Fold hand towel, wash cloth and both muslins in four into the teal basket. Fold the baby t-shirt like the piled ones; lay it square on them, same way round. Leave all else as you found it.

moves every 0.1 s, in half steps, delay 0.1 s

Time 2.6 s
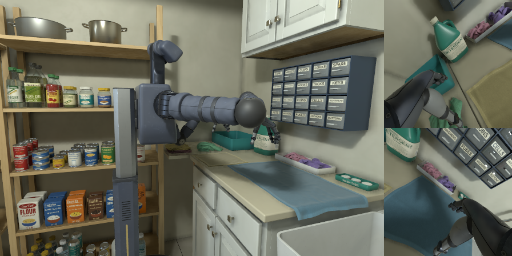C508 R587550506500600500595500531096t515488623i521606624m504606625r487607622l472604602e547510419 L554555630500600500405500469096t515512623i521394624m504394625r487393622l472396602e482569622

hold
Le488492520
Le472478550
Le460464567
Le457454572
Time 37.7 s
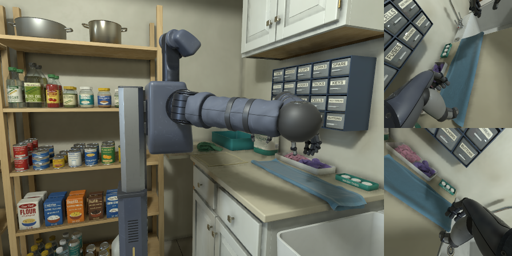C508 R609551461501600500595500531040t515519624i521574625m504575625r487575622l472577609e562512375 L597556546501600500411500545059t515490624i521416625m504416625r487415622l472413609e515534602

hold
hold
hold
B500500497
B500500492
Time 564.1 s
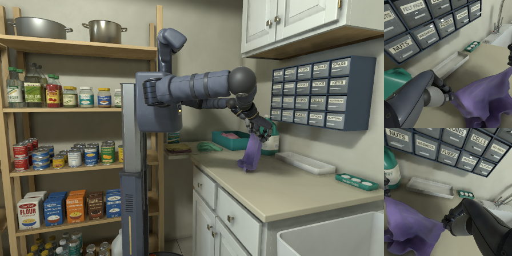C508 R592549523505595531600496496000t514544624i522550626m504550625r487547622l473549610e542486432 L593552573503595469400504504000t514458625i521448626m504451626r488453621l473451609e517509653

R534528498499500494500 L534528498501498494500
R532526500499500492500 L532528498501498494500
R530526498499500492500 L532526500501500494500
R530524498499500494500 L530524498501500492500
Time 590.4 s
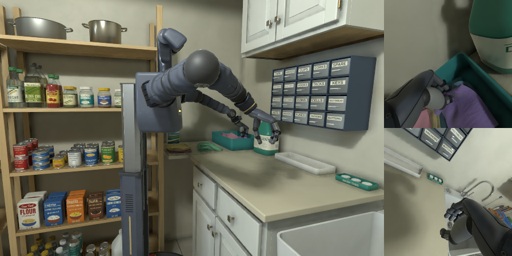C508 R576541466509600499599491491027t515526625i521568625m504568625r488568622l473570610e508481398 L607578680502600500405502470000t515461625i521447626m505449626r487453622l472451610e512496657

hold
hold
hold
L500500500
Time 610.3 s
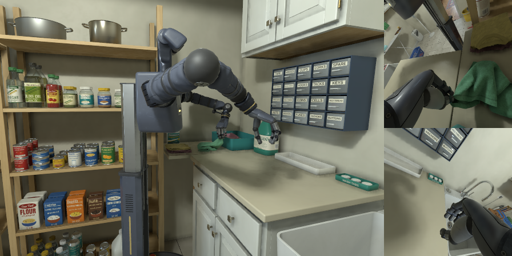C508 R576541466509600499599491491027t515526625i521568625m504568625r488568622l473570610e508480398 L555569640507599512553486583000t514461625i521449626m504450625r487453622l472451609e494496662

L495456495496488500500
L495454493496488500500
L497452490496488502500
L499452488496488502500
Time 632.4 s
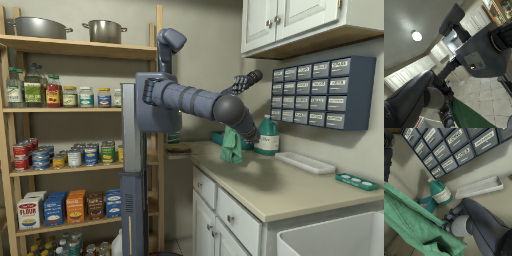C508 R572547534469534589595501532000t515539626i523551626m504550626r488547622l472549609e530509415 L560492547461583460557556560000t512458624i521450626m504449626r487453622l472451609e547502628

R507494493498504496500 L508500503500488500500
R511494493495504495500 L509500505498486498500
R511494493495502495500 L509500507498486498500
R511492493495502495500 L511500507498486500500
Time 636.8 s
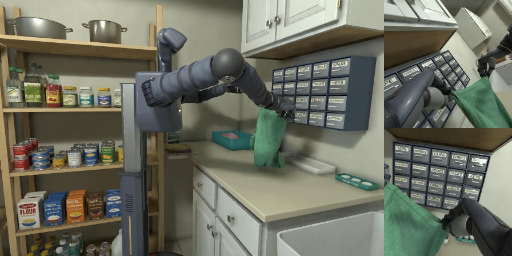C508 R611518509534572561586450511000t515539626i523551626m504550626r488547622l472549609e528476414 L599499559553573457441569543000t512456623i521451625m504449626r487453622l472451609e515498656

R512484497495506493500 L515504504498478498500
R512484499493504491500 L515504504498478498500
R514484500493504491500 L517504504498478500500
R514486498495504493500 L516506502496478500500
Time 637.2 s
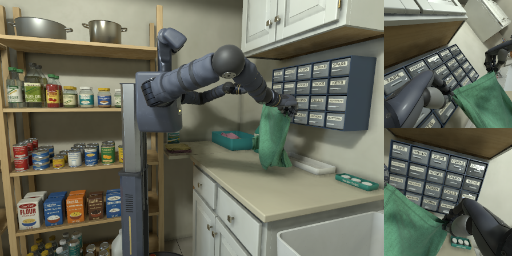C508 R614515508541572556583445511000t515539626i523551626m504550626r488547622l472549609e528473416 L602500560560572465435570531000t512456623i521451625m504449626r487453622l472451609e518501654

R512486499495504493500 L516504502496480500500
R512486499493504493500 L514504502498480500500e523504487
R512486499493504493500 L515504504500480500500
R512486501495504493500e505488511 L512504502500480500500
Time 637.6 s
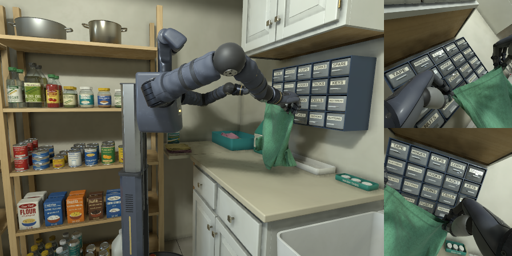C508 R617512507546572551580441511000t515539626i523551626m504550626r488547622l472549609e529472418 L606502561565571473431570519000t512456623i521451625m504449626r487453622l472451609e523503651

R512486501495504493500 L514504502498480500500
R512488499495504493500 L514506502498482500500
R510490499495504493500 L514506502498482500500
R510488501495504493500 L514504502498482500500
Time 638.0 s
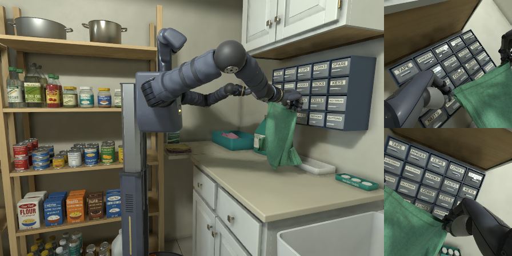C508 R620509507552572547577437511000t515539626i523551626m504550626r488547622l472549609e530469420 L609503562568571482429570509000t512456623i521451625m504449626r487453622l472451609e528505647

R510488503495504493500 L512504502500482500500
R510490501495504495500 L512504502500482500500
R510490501495504495500 L512502502498484500500
R510490501495504495500 L512504501498484500500
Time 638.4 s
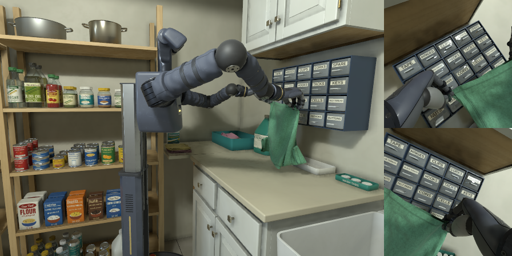C508 R622507507556571543574434511000t515539626i523551626m504550626r488547622l472549609e531468422 L612504563569571490428570498000t512456623i521451625m504449626r487453622l472451609e533507642

R508492503495502495500 L510504501498484500500
R508492501495502495500 L510504503498486498500
R508492501497502494500 L508502501500488500500
L504500501500492500500
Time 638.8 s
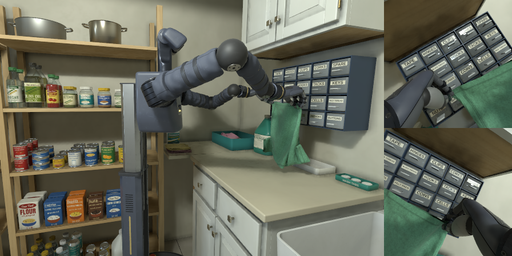C508 R625505508560570539572431512000t515539626i523551626m504550626r488547622l472549609e532467423 L615504564571571496429570490000t512456623i521451625m504449626r487453622l472451609e538508638

R500498500500502498500 L502500500
hold
hold
hold
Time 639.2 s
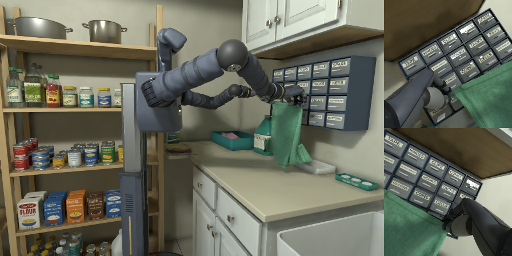C508 R625505508561569538571430511000t515539626i523551626m504550626r488547622l472549609e532468424 L615504564570571498429570488000t512456623i521451625m504449626r487453622l472451609e539509636

hold
hold
R500500500
hold
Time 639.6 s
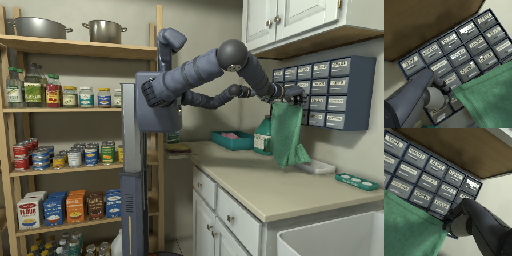C508 R625505508561569538571430511000t515539626i523551626m504550626r488547622l472549609e532468424 L615504564570571498429570488000t512456623i521451625m504449626r487453622l472451609e539509636

hold
hold
hold
hold
hold
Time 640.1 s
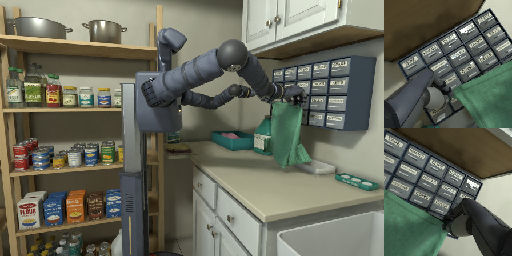C508 R625505508561569538571430511000t515539626i523551626m504550626r488547622l472549609e532468424 L615504564570571498429570488000t512456623i521451625m504449626r487453622l472451609e539509636

hold
R496510500496504499500 L494510503502498500500
R492520499490508497500e503492510 L490520503
R488526499487510496500e506490515 L488528503502496500500
R486526498489510495500 L486528502504496500500
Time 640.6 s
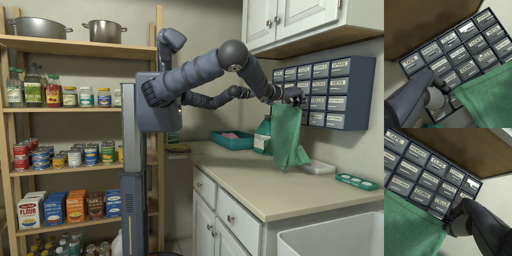C508 R624507507563570534571430512000t515539626i523551626m504550626r488547622l472549609e533467425 L615507564571571499430570488000t512455623i521451625m504449626r487453622l472451609e538510637

R482528498494508497500 L482528498
R479530495496504499500 L479530497502500498500
R475530493 L475532497
R471532494 L471532496
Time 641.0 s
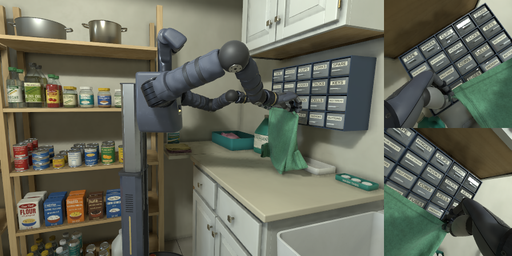C508 R621513507567570527569429512000t515539625i523551626m504550626r488547622l472549609e534468426 L611513564571570502430571488000t512455623i521451625m504449626r487453622l472451609e537513637

R467534494500502500500e499514490 L465532494
R463534495498502498500e499512492 L463534495
R461534495e499518492 L463536493
R461538495e499522488 L461536493500500498500
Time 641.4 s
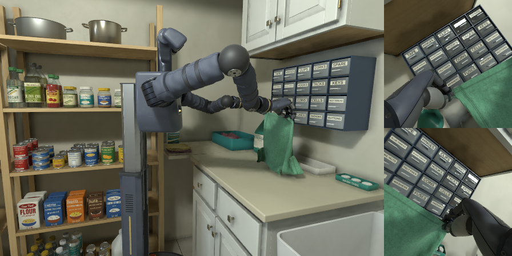C508 R614520505567569525569429512000t515539625i523551626m504550626r488547622l472549609e533472423 L604520563572570502431571488000t512455623i521451625m504449626r487453622l472451609e535516638

R461536493500502500500e499522490 L461536491
R461536493e499522490 L461536493
R461538495 L461538493
R461538495 L461538493e494518497
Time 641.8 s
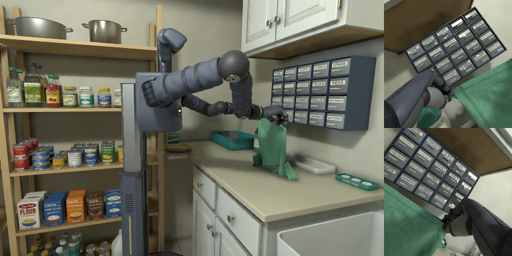C508 R605528504568569525569428512000t515539625i523551626m504550626r488547622l472549609e533477421 L596528561572569501432572488000t512455623i521451625m504449626r487453622l472451609e533521638

R461538493e496538482 L461538493e495518495
R461538493e491550479 L461538493e493520495
R459538491 L459538493
R459538491 L459538493
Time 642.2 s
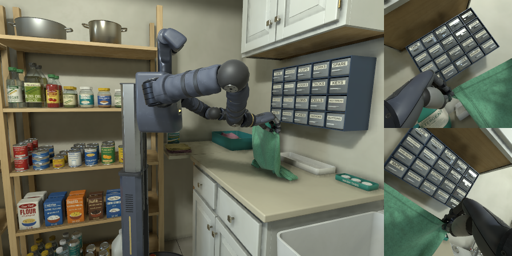C508 R597536503568569524569428512000t515539625i523551626m504550626r488547622l472549609e532485417 L587536560572569501431572488000t512455623i521451625m504449626r487453622l472451609e531526637

R459538495 L459540493
R459538495e493542489 L459540493
R459538493e486548486 L459540493500498502500
R459540491498500502500e486542484 L461538493500500504500
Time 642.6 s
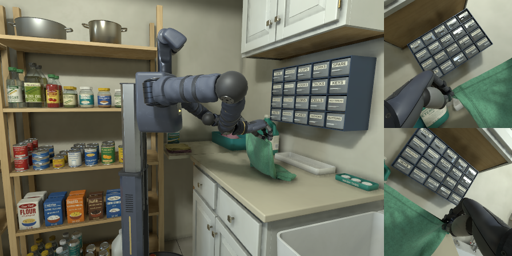C508 R588545501568569524569428512000t515539625i523551626m504550626r488547622l472549609e530493414 L578545558572569501431572488000t512455623i521451625m504449626r487453622l472451609e529532636

R461540491499498504500 L461538493500500504500
R461538495501498506500e484536488 L461538493499500506500e479534493
R461538495501500506500e480544484 L461540495499500506500e469542492
R461538493499500506500e480542486 L461538495499500506500e461544495
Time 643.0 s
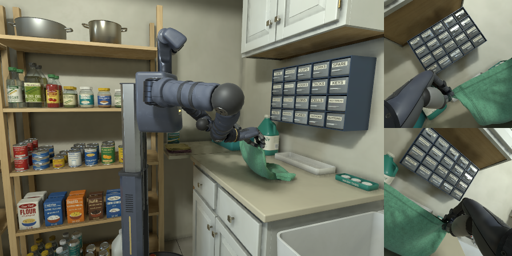C508 R579553499566571525571430513000t515539625i523551626m504550626r488547622l472549609e527502411 L569553557570571501429570488000t512455623i521451625m504449626r487453622l472451609e525538634

R461538493499498506500e476540487 L461538493499500506500e459542493
R461538493501498506500e474542485 L461538493e457538493
R463538493501500506500e476536489 L463538495500500504500e453536494
R463536493499500506500 L463536495499500506500e451534494
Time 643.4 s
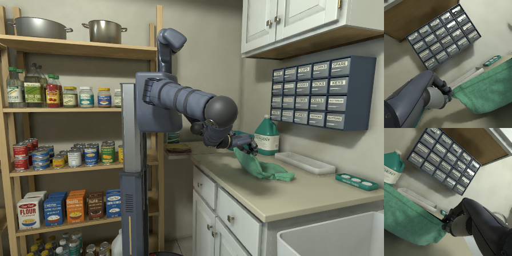C508 R571562498563574525574433513000t515539625i523551626m504550626r488547622l472549609e522511408 L561562555567574501427567487000t512455623i521451625m504449626r487453622l472451609e517547633

R463536495499498506500e479530491 L465536494499500506500e451532494
R465536494501498506500e470534488 L465536494499500506500e451528496
R467534494501500508500e472528489 L465534494499500506500e453524496
R467532494501500508500e483520494 L465532494499500508500e463518495
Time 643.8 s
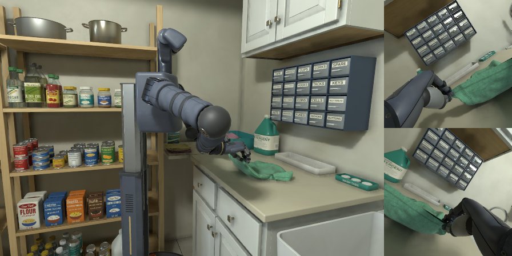C508 R563570496559577525576437514000t515539625i523551626m504550626r488547622l472549609e517518406 L553570554564577500424563487000t512455623i521451625m504449626r487453622l472451609e506554632

R467532494501498508500 L469532494499500508500
R469530494499498506500e477520493 L471532496499500506500
R471530494499500506500e471526492 L469530496499500506500
R471530496501500506500e475522493 L469528496499500508500
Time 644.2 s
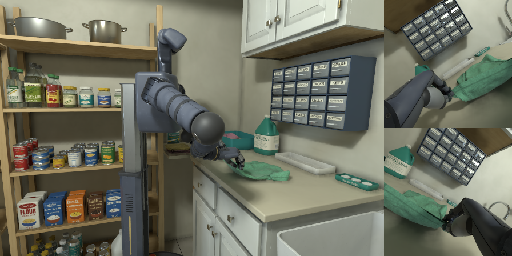C508 R556577495554580525580441514000t515539625i523551626m504550626r488547622l472549609e513522405 L546577553560580499420559486000t512455623i521451625m504449626r487453622l472451609e500558631

R471528496501498508500 L471526496499500506500
R473526495501498508500 L473528495499500506500
R475524495501500506500 L475526495499500506500
R479522497499500504500 L479522497499500506500e479508497
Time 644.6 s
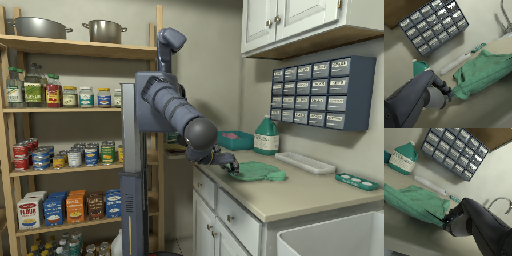C508 R549583494550583526582445515000t515539625i523551626m504550626r488547622l472549609e508525403 L539583552556583499418555486000t512455623i521451625m504449626r487453622l472451609e496559630

R488514498 L488514498e482506498
L496504500
hold
hold
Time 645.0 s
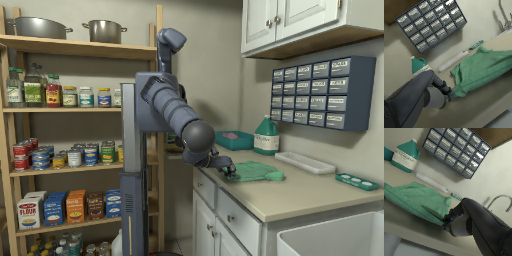C508 R546586493549584526583447515000t515539625i523551626m504550626r488547622l472549609e507527403 L536586551553584498416553486000t512455623i521451625m504449626r487453622l472451609e493560629

L500500500
Rt501516494i498491497m500496497r500502500l500502501 Lt504491497i499507498m500503498r500498500l500498500
Rt501504497i499504500m499505499r499510501l499509501 Lt503502499i500496500m499494500r500493500l499493501
Rt500491499i499513500m500512499r500516501l499516501 Lt503515501i500486501m500489500r499483501l499482501
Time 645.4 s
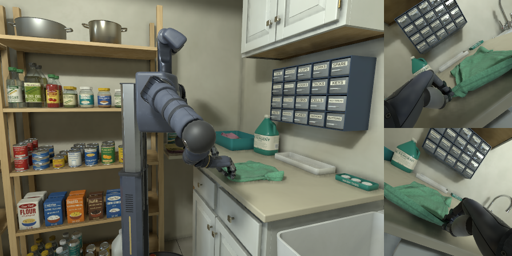C508 R546586493549584526583447515000t515539625i523551626m504550626r488548622l472550609e507527403 L536586551553585498416553486000t512456623i521451625m504448626r487452622l472450609e493560630

Rt500486499i499513499m500515500r500518501l500516500 Lt503519501i501482500m500485499r500481500l500481500
Rt500485500i499516498m500512499r501510499 Lt503518501i500482499l501487499
Rt500492500i499509499m500509500r500507499l501507499 Lt501509501i500490499m500493500r501493499l501494499
Rl501505499 Lt500502500i500496500m500497500
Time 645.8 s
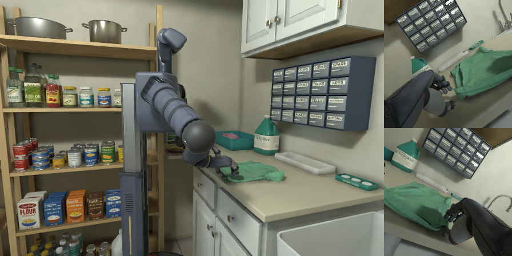C508 R546586493549584526583447515025t515526624i521566625m504565625r488566622l472567610e507527403 L536586551553585498416553486026t515475624i521433625m504433625r487432622l472431609e493560629

hold
Li500501500
hold
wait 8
R496500480e476492483 L511490509
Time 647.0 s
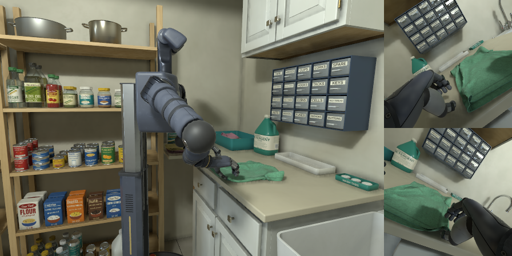C508 R546586493549584526583447515029t515525624i521569625m504569625r487569622l473571609e507527403 L536586551553585498416553486028t515475624i521432625m504431625r488431621l472429609e493560629

R491498463e451484466 L522480515
R493496459 L528476517
R498492464 L530476516
R507486473 L538476515500500498500
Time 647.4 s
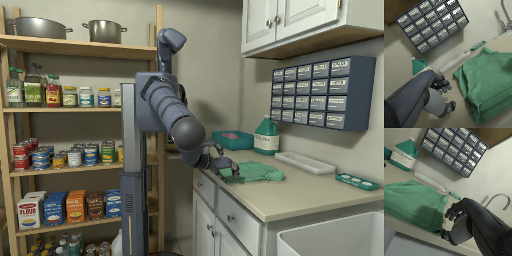C508 R545586486549584525583447515029t515525624i521569625m504569625r487569622l473571609e500524398 L541582554553585498416553486028t515475624i521432625m504431625r488431621l472429609e495558632

R516478480 L544476513
R525464487 L547478508501500496500
R527456491 L549478504
R532456494500498500500 L547480504501498496500e530490500
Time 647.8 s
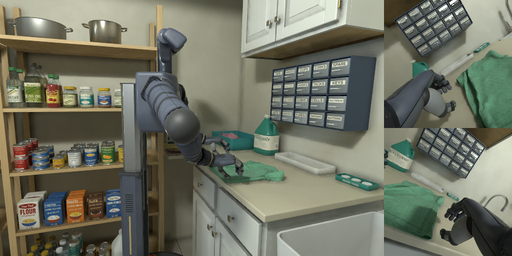C508 R549580482549584525583447515029t515525624i521569625m504569625r487569622l473571609e496518395 L551577556555583499417554486028t515475624i521432625m504431625r488431621l472429609e499554635

R534462498500496502500 L543482505
R534470500497488504500 L539484503500498500500
R534476500493480505500 L535486504499498504500
R534478498493476505500e503456494 L532488502497496506500
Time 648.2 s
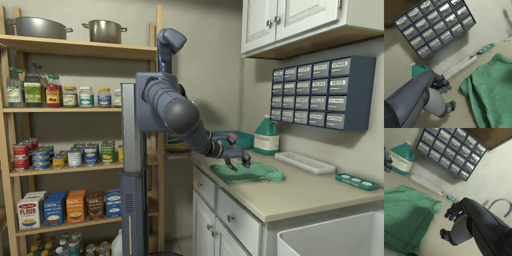C508 R556572482545585527583449521029t515525624i521569625m504569625r487569622l473571609e495512393 L560574557556583500418555485028t515475624i521432625m504431625r488431621l472429609e504552635

R536480498493474505500 L531490502497496506500
R538480499491474507500 L530490500499496506500
R538482501491474507500 L529490502499496504500
R539482503493474505500 L527492503497498504500
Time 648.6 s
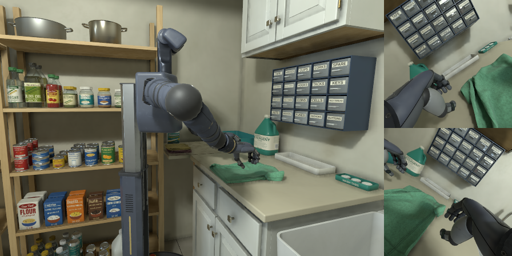C508 R564568482535589529580455540029t515525624i521569625m504569625r487569622l473571609e497503392 L566571558551586500416550482028t515475624i521432625m504431625r488431621l472429609e508552634

R537484505493474505500 L526492501497498506500
R539484505491474507500 L524492501497496506500e521492493
R539488505491474507500 L524492499497496506500
R539490507491474507500 L524494501497496506500
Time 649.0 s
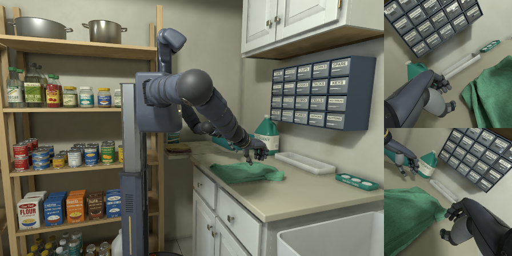C508 R572565483525592530572462558029t515525624i521569625m504569625r487569622l473571609e504493394 L572570558548588499414546479028t515475624i521432625m504431625r488431621l472429609e512550633

R537492507491474507500 L524492501497496506500
R537492507491474505500 L524492501499498506500
R535496510491474505500 L524492501499496506500
R533498510491474505500 L524492501497494508500
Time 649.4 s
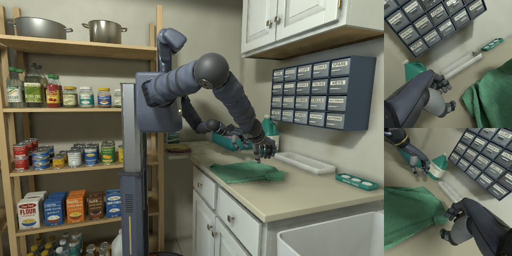C508 R579563485515595527560469574029t515525624i521569625m504569625r487569622l473571609e515482402 L577568558543590498412542476028t515475624i521432625m504431625r488431621l472429609e515550631

R532500510488474503500 L526492499498492512500
R530500510488474501500e539484539 L526492499499492512500
R530500512488476501500 L524492499499492512500
R528500513490476501500 L522490501498490512500
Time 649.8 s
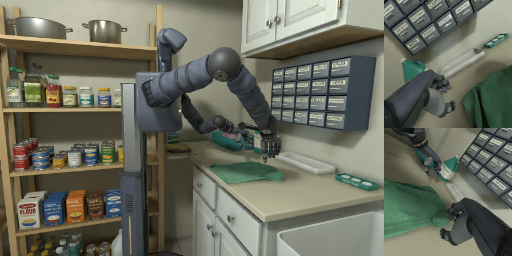C508 R586563487508597521545477586029t515525624i521569625m504569625r487569622l473571609e524476411 L582567558536593499411534470028t515475624i521432625m504431625r488431621l472429609e520550627

R528498513490476501500 L520492500498490512500
R526498513490478501500e530504534 L520494500499492512500
R526500513488478501500e526512529 L520494500499492512500
R526500513490478501500e524516527 L520492500497492510500
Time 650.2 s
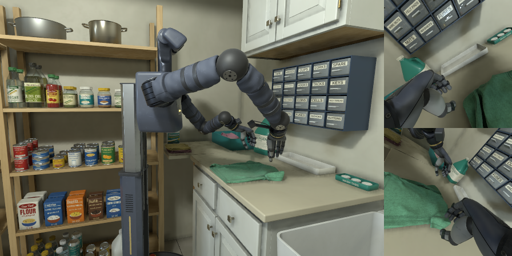C508 R592563489504599515530485594029t515525624i521569625m504569625r487569622l473571609e532475419 L587566558526596500410525464028t515475624i521432625m504431625r488431621l472429609e525550622

R524500511490478501500e524518527 L520492500497492510500
R522500511490480499500e521518526 L518494500499494510500
R520500514490480499500e522520528 L516494500499494510500
R520500514492482501500 L516494500499494510500
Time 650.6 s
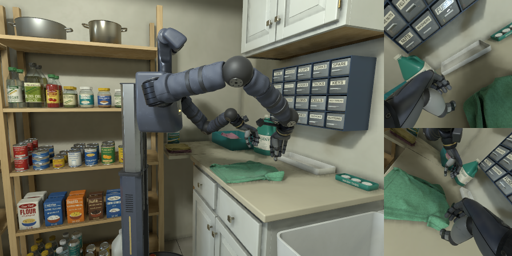C508 R597563491502600507514492599029t515525624i521569625m504569625r487569622l473571609e537479425 L590564558518598500411517459028t515475624i521432625m504431625r488431621l472429609e529549618

R520498512492484501500 L516494500499494510500
R518500512492484501500 L514496500499494508500
R515500510494484501500 L510496499499494506500e515490490
R509500507496490500500 L506496499499496504500
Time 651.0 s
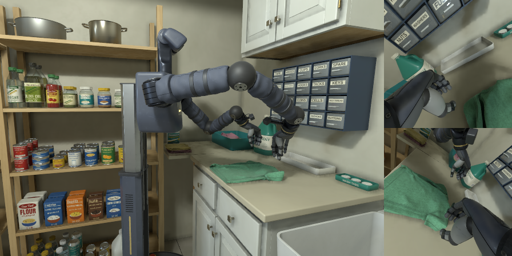C508 R601563494500600502501498600029t515525624i521569625m504569625r487569622l473571609e541482433 L593563558512599500412510454028t515475624i521432625m504431625r488431621l472429609e533548614

hold
hold
hold
hold
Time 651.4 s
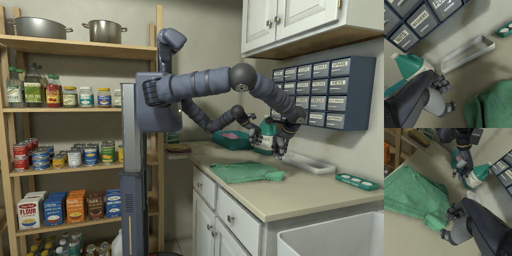C508 R601563494500600501498499600029t515525624i521569625m504569625r487569622l473571609e543483436 L594563558510599499412509453028t515475624i521432625m504431625r488431621l472429609e534547614

hold
R502500502502506498500
R502500504504512498500 L498500502
R504502503504514498500 L498500502
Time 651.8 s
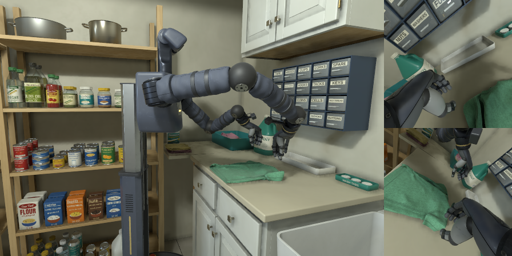C508 R602564495501600501501499600029t515525624i521569625m504569625r487569622l473571609e543482435 L594563558510599499412509453028t515475624i521432625m504431625r488431621l472429609e534547614

R505502505505514495500 L498498502500502498500
R507502507505514495500 L499498504
R505502507505516495500
R505504507505516495500 L500500502
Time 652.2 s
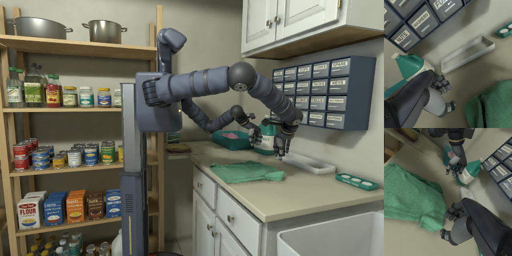C508 R603564496504600505512495599029t515525624i521569625m504569625r487569622l473571609e542482433 L594563559511599499412510454028t515475624i521432625m504431625r488431621l472429609e533547615

R505504505505516495500 L498500502498500498500
R507506505505518495500 L499498504
R507504507505520493500 L499498504
R505504509507518493500 L499498504
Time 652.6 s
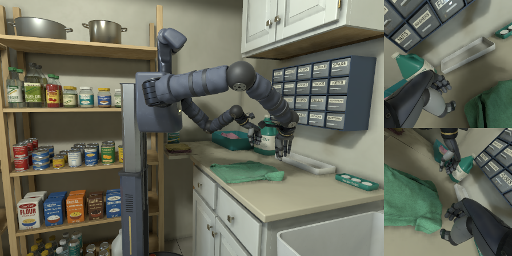C508 R605565497508599508525490596029t515525624i521569625m504569625r487569622l473571609e541482431 L594563559512599498412510454028t515475624i521432625m504431625r488431621l472429609e533547616

R505504507507518495500 L499500504500502498500
R505506507507520495500 L499500504
R505506507505520493500 L499498504498500498500
R505506507505520493500 L499498504
